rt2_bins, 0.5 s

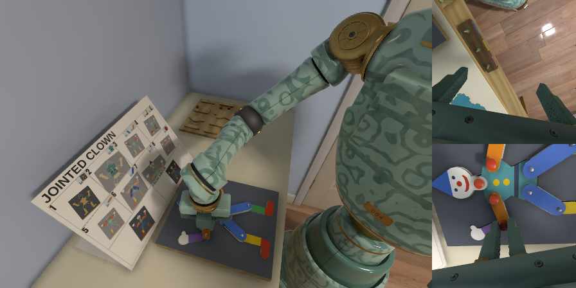R 474 -222 65, -1 -1 -100, -80 60 0, 13. L 412 120 177, 0 0 -100, 0 100 0, 110. Base. Camera 596 7 603, -39 -61 -69, -85 53 1

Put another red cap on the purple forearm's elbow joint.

0 133 133 120 128 128 128 255 128 128 128 128 128 128 0 128 128 128
